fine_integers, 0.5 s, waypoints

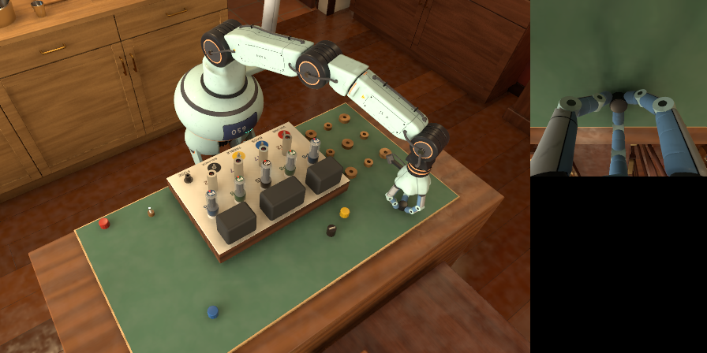R 664 175 26, 3 0 -100, 50 86 1, 20, tips 0 -19 145, 16 9 145, -16 9 145. Base. Camera 1014 -583 999, -52 38 -77, 57 82 3
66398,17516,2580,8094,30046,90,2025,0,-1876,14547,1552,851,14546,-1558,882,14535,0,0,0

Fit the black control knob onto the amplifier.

66368,17483,4623,8091,30043,92,460,0,-24,13596,-842,-461,12991,823,-428,12984,-10,1,0
